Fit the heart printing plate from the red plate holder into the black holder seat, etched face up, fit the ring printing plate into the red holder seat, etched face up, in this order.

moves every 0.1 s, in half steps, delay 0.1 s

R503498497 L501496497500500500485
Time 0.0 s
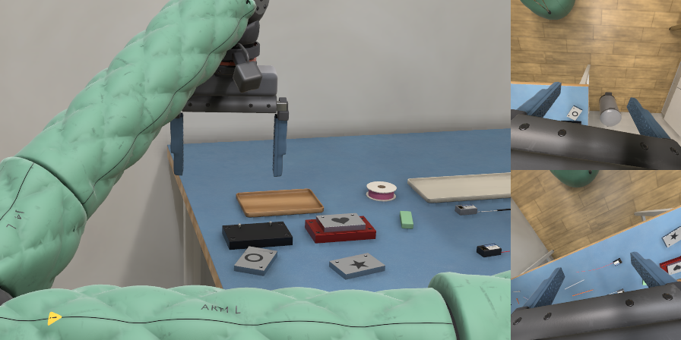C520 R621593540500600500400500497110e745557523 L494591495500600500400500497110e443591394

L506498504
L513498516
R502496499 L522502534
L529504553
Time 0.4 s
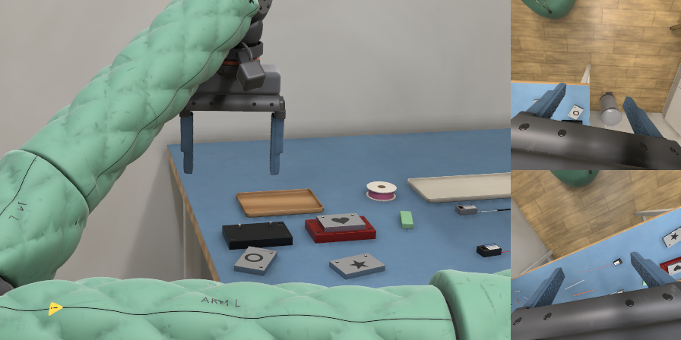C520 R621593540500600500400500497110e745557523 L495591498500600500400500497095e443589396

L538506569
L545510581500498500500e510434574
L547510587
L549510586503498501500
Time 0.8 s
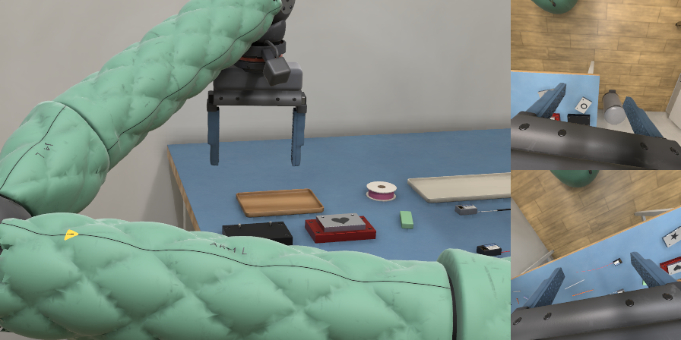C520 R621593540500600500400500497110e745557523 L503594515500600499400500496095e444579409

L550516588502496499500e523426579
L548516589502496499500
L548516589503496501500
L548520589502494499500
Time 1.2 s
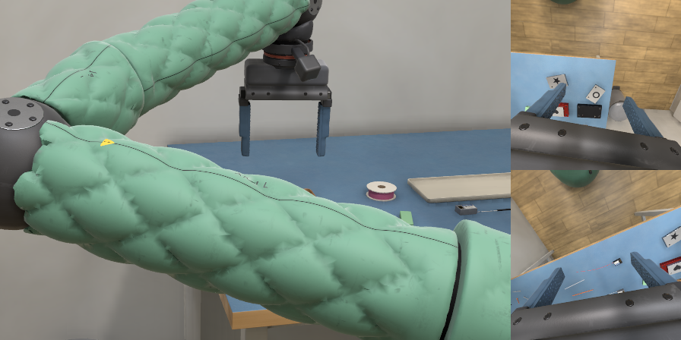C520 R621593540500600500400500497110e745557523 L514598535500600499400500494095e449563425

L547524587502494499500e545436587
L548526589502494499500
L549528586503494501500
L548534584502494499500
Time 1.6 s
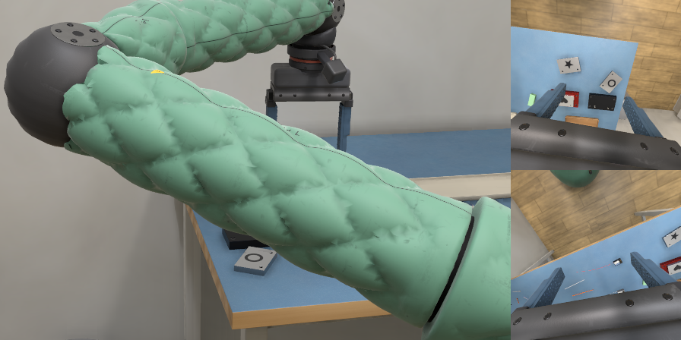C520 R621593540500600500400500497110e745557523 L524604554500600499401500489095e458549443

L546536583502494499500e561460590
L542542580502494499500e563466589
L543546576503494501500e568472589
L541554572502494499500e568480585
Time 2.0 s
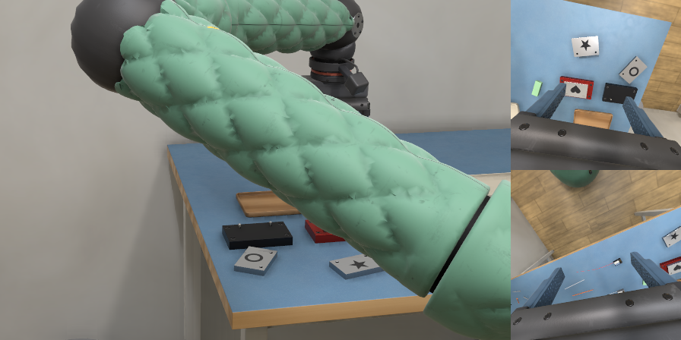C520 R621593540500600500400500497110e744557523 L533614573500600499401500485095e470541462

L537564567502494499500
L531574557503494501500
L524576544503494501500
L515570526
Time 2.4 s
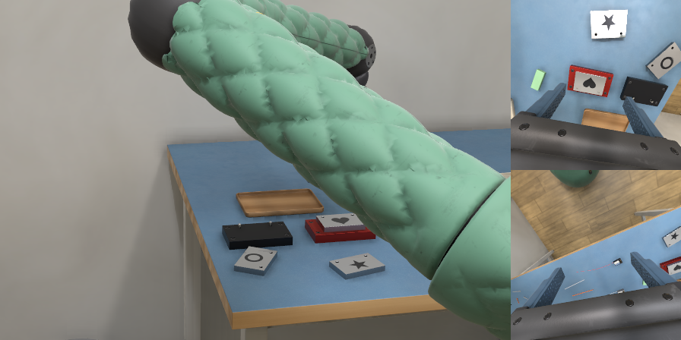C520 R621593540500600500400500497110e744557523 L540629587499600499402499480095e482539477

L509558512
L506542504502500499500
L504520500
L501504497
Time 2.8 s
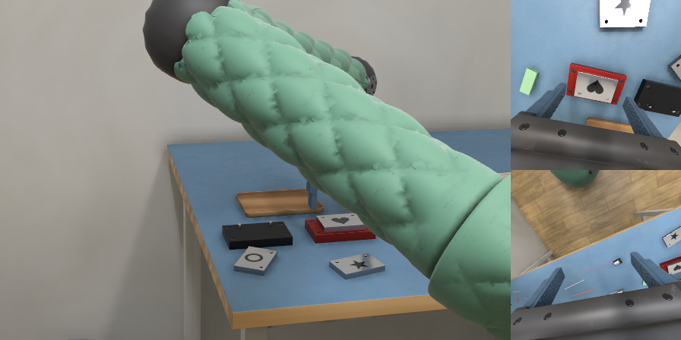C520 R621593540500600500400500497110e744557523 L542641590500600500402500479095e485543484

L501496497
hold
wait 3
L502492495
hold
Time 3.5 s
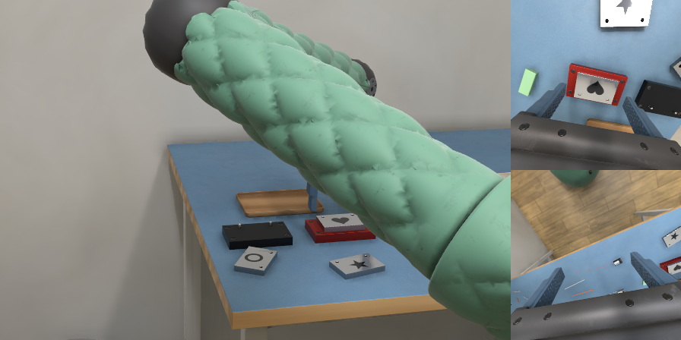C520 R621593540500600500400500497110e744557523 L542642590500600500402500479095e485544484

hold
hold
L503506501
L503516501
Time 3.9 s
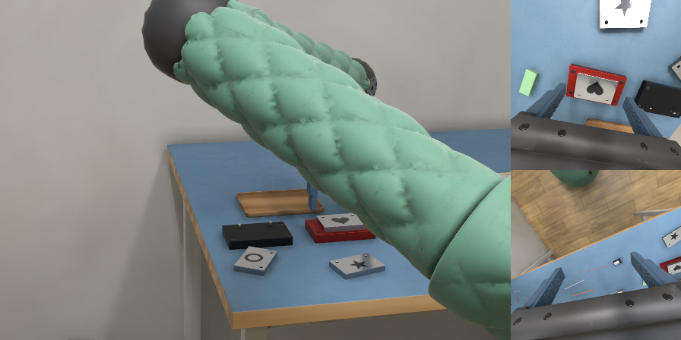C520 R621593540500600500400500497110e744557523 L542641590500600500402500479095e485544484

L501524502
L500528500
L501524497
L501518497
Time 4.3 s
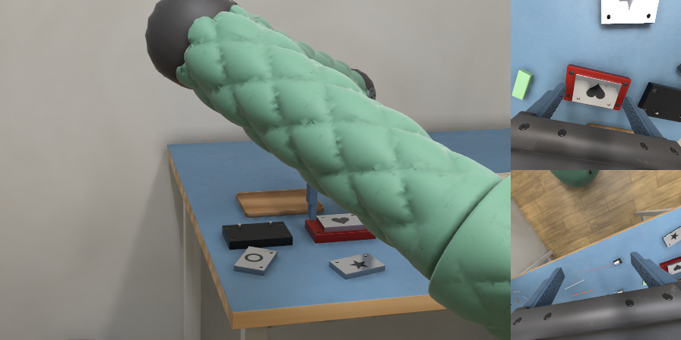C520 R621593540500600500400500497110e744557523 L542647591500600500402500479095e486546485

L501508497
hold
hold
hold
hold
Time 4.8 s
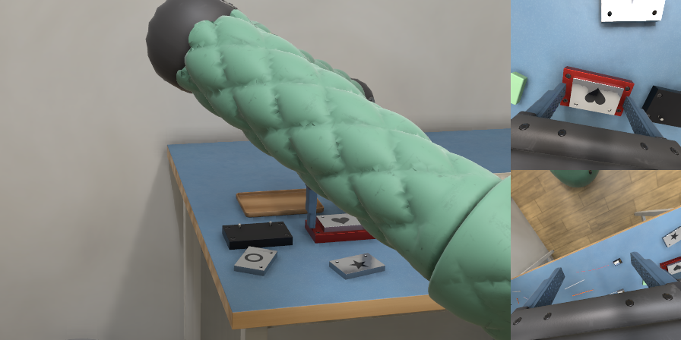C520 R621593540500600500400500497110e744557523 L542650591500600500402500479095e486547486

L502496499500500500460
L504496499500500500460
L503496497500500500460
L501496497500500500460
L501496497500500500490
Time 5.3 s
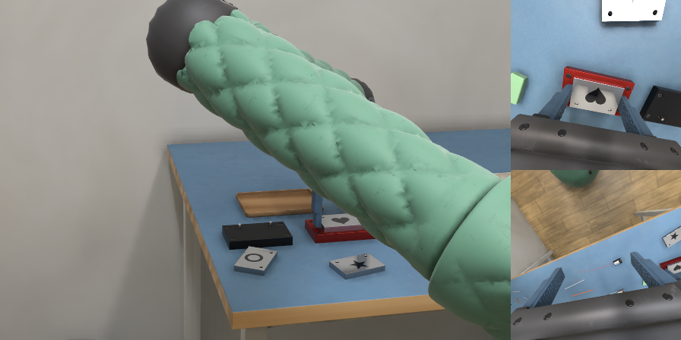C520 R621593540500600500400500497110e744557523 L542650591500600500402500479075e486547486

L501496497500500500490
L501492497500500500490
L501484497
L501472497
L497464497e502506506
L482460492
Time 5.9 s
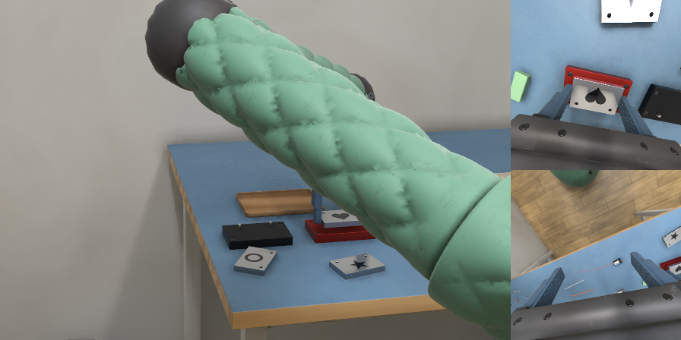C520 R621593540500600500400500497110e744557523 L542647591500600500402500479075e485546485

L457462489
R501498497 L433466483
L412474479e480488471
L403486478e479492469
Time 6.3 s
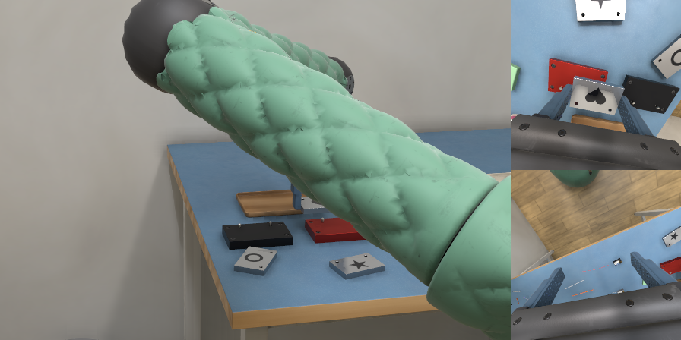C520 R621593540500600500400500497110e744557523 L530640588500600500402500479075e480545479

L403492478
L414504478
L433512483e493506492
L457516489e509490507
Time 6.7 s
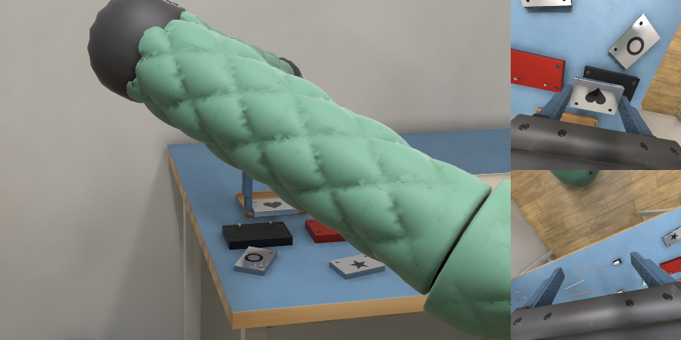C520 R621593540500600500400500498110e744557523 L510641584501600500402501479075e473545469

L483514494
R506498498 L497512497
L499512496
R501496497 L501506497
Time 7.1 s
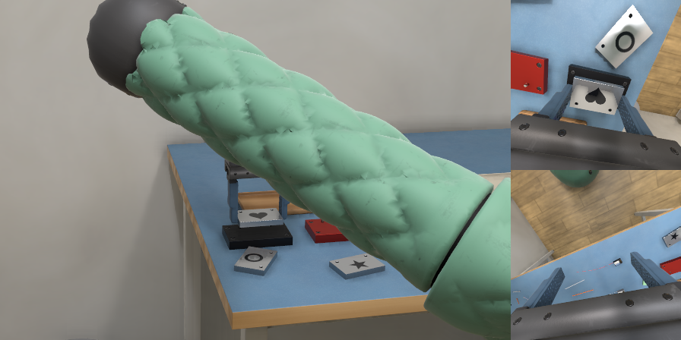C520 R621593540500600500400500497110e745557523 L505645583500600500402500479075e473543468

L501500497
hold
hold
hold
hold
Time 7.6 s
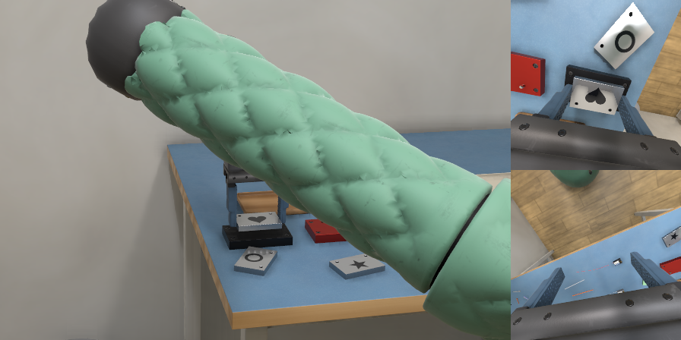C520 R621593540500600500400500497110e745557523 L505647583500600500402500479075e472544468

hold
L504494499
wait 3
L501496497
L501498497
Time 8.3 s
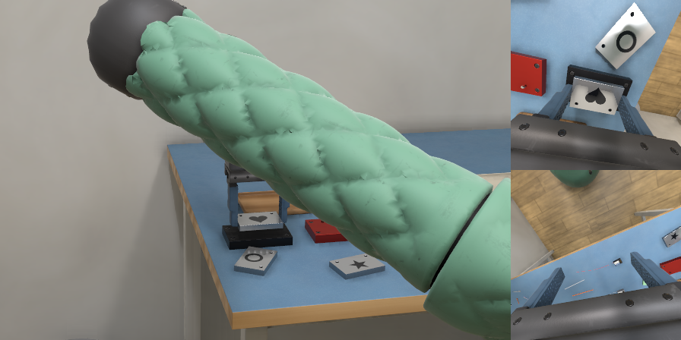C520 R621593540500600500400500497110e745557523 L505647583500600500402500479075e473544468

L501498497
hold
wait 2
L499496498
L499498498
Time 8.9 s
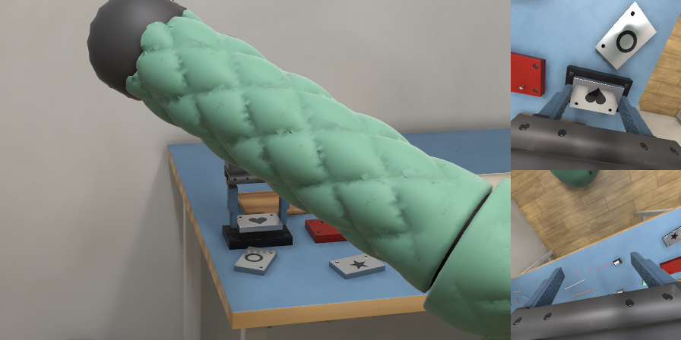C520 R621593540500600500400500497110e745557523 L505647583500600500402500479075e473544468

L499498498500498500500
L501498497
L503498497
L504498499
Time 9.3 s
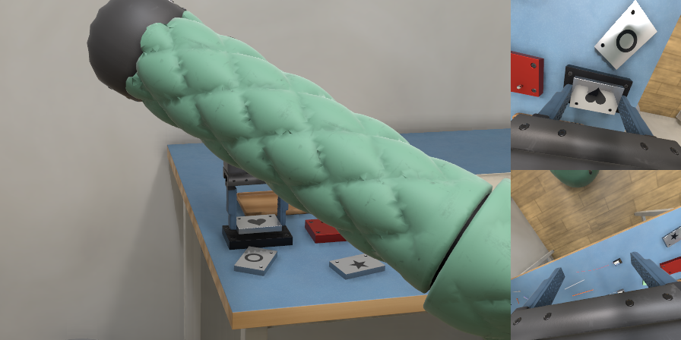C520 R621593540500600500400500497110e745557523 L505648583500600500402500478075e472545469

L502500499501500502500
L502504499
L501508497
L501512497
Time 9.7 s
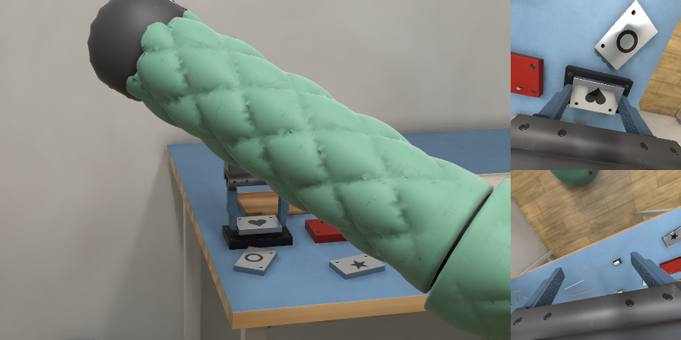C520 R621593540500600500400500497110e745557523 L505648583500600500402500479075e473545469

hold
hold
L502498499
hold
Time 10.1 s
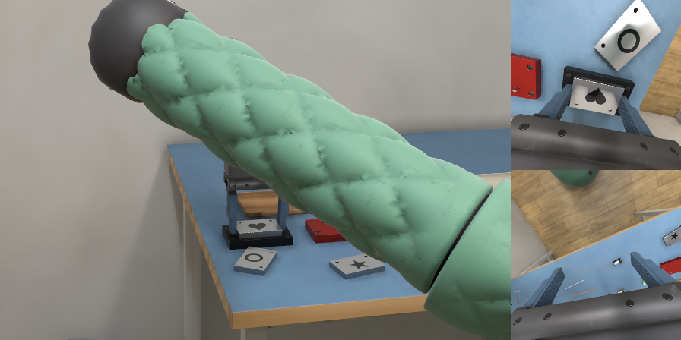C520 R621593540500600500400500497110e745557523 L505650583500600500402500479074e473545469

L502500499500500500512
hold
hold
L501498497
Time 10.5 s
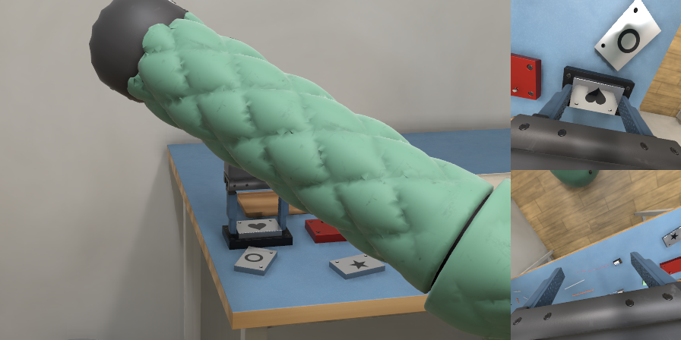C520 R621593540500600500400500497110e744557523 L505650583500600500402500479085e473545469

L501496497
L501484497
L502470495
L503454490500504500500
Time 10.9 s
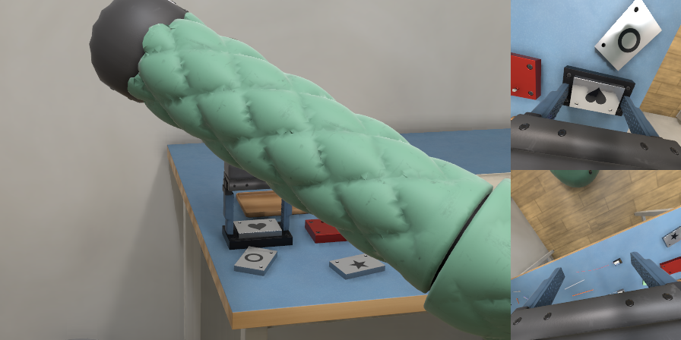C520 R621593540500600500400500497110e745557523 L505650583500600500402500479086e473545469

L502444482500512500500
L502448467500522500500
L501460452500528500500
L498476447500534500500
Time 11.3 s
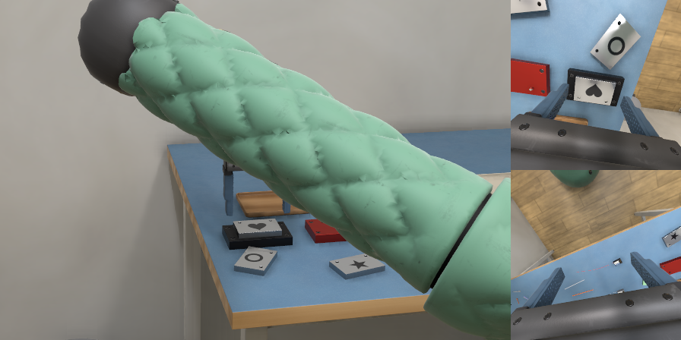C520 R621593540500600500400500497110e745557523 L505640579500600500401500487086e470542463

L500490446500534500500
L501502448500534500500
L502512450500534500500
L501524454500528500500
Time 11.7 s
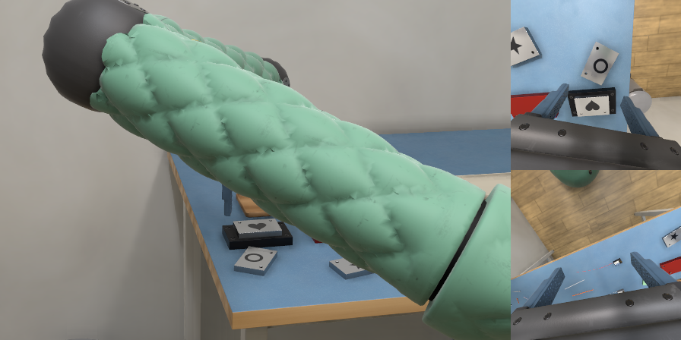C520 R621593540500600500400500497110e745557523 L505638568500600501401500514086e464544453

L501534463498522501500
L499534477498514501500
L500524489500506500500
L502510495
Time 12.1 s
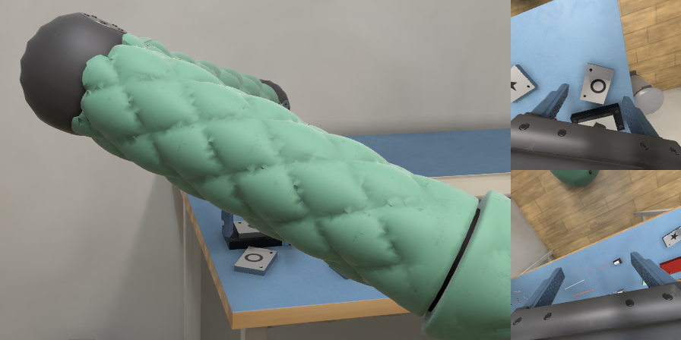C520 R621593540500600500400500497110e745557523 L505645560500600500405500531086e460548448

L503500497
hold
hold
L501504497
L501514497
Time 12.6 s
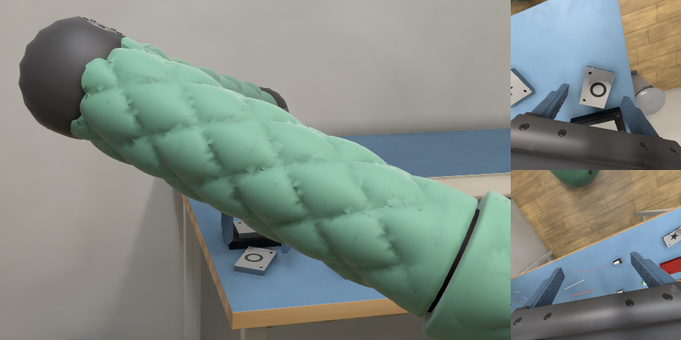C520 R621593540500600500400500497110e745557523 L505647560500600500405500531086e460549448

L502520499e504516520
L502520499e505518524
L501520497e507510523
L501514497
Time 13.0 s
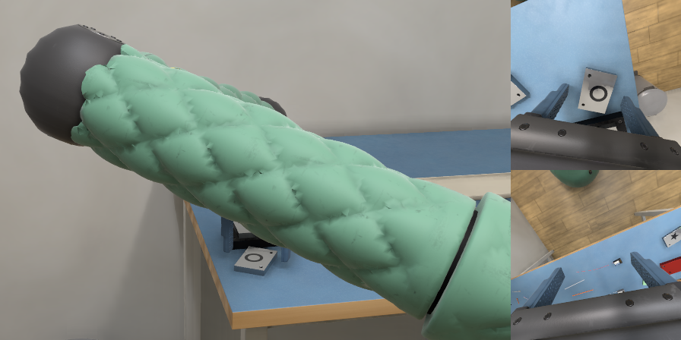C520 R621593540500600500400500497110e745557523 L505651560500600500405500531086e459551449

L501506497
hold
hold
L503496497500500500460
L503496497500500500460
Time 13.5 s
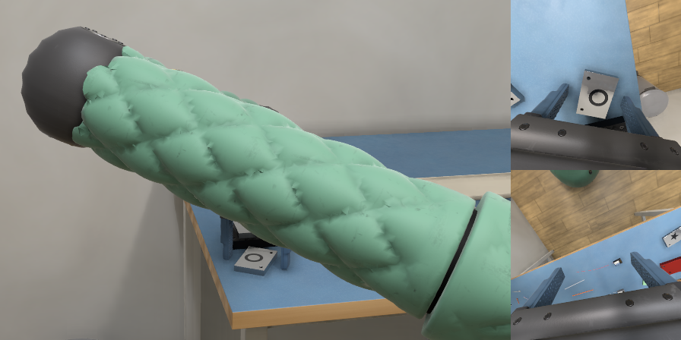C520 R621593540500600500400500497110e745557523 L505654560500600500405500531086e460551450

L501496497500500500460
L501496497500500500460
L501496497500500500460
L501496497500500500490
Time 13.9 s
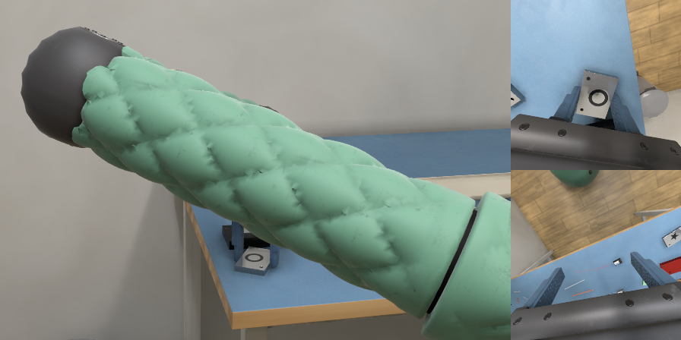C520 R621593540500600500400500497110e745557523 L505654560500600500405500531049e460551450

L501494497501500502490
L501484497501500502490
L502468499500500500500
L504452500500496500500
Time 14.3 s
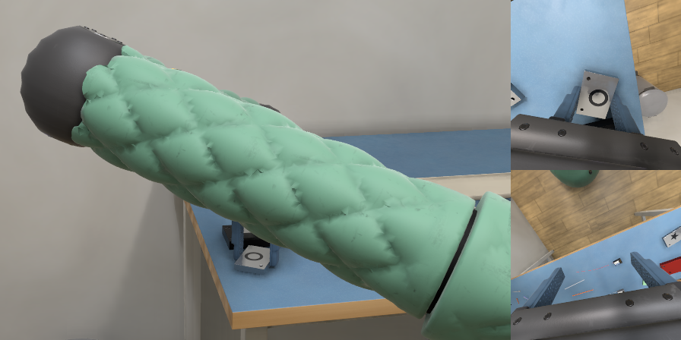C520 R621593540500600500400500497110e745557523 L504653560500600500405500531049e460551450

L510440505500488500500
L526442516500464500500
L540450530500438500500
L550464538500424500500
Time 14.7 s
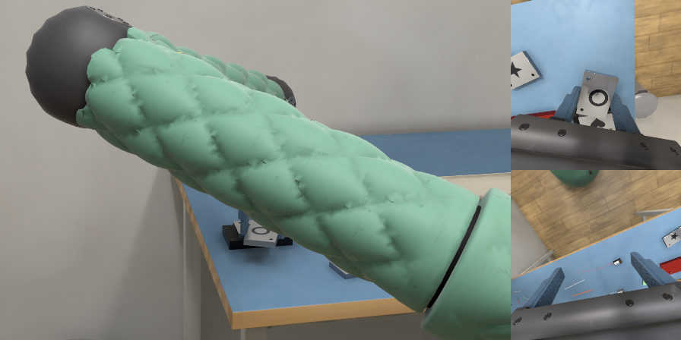C520 R621593540500600500400500497110e745557523 L508641563500600500401500511049e461546450

L552474540500418500500
L552482540500418500500e552472567
L555484541500414500500
L555488541500414500500
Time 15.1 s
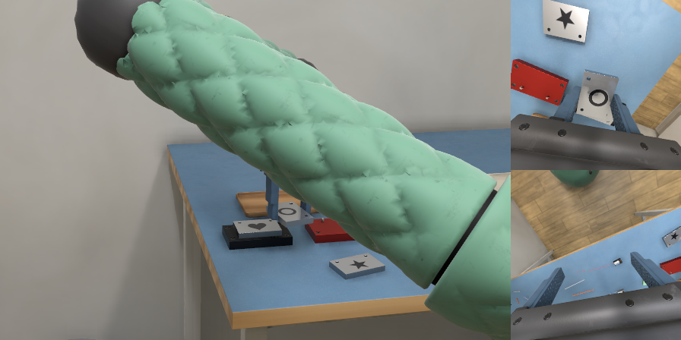C520 R621593540500600500400500497110e745557523 L519637572500600500413500451049e471537461

L555490541500414500500
L555496541500414500500
L552502540501416502500
L550506538501418502500
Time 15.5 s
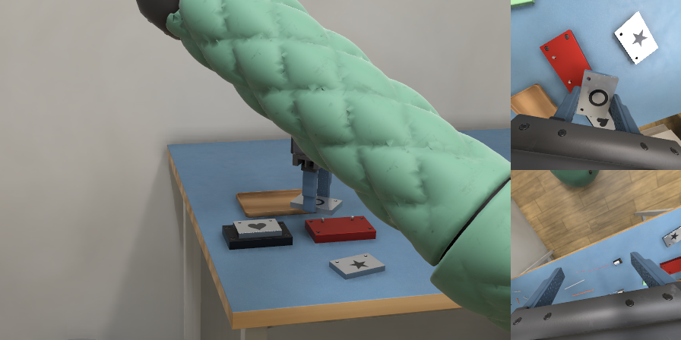C520 R621593540500600500400500497110e745557523 L531637582500600499461499408049e484529473

L549508537502422499500e545520560
L541516529502436499500e529536553
L528522521500452500500e530530548
R501496497 L516518509500476500500e525518537
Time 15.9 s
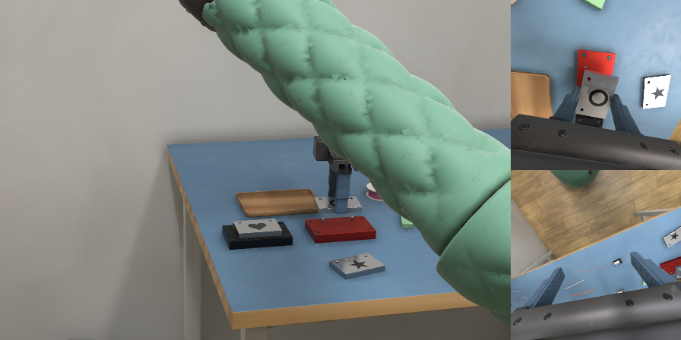C520 R621593540500600500400500497110e744557523 L540641590500600499514500401049e494529484

L509514501502492499500
L504510499
L501508497
R501498497 L501504497
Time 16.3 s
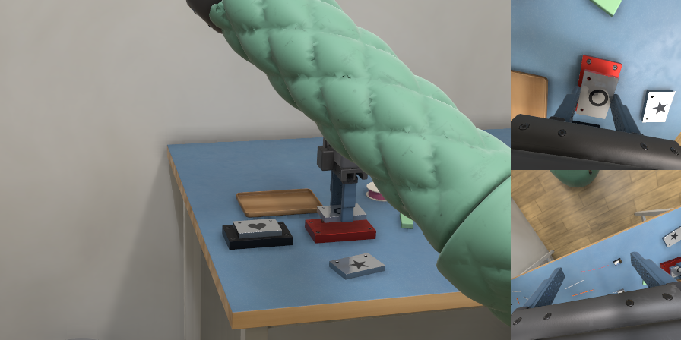C520 R621593540500600500400500498110e744557523 L542646591500600500521500402049e496530487

hold
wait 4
L499494498
hold
L501494497
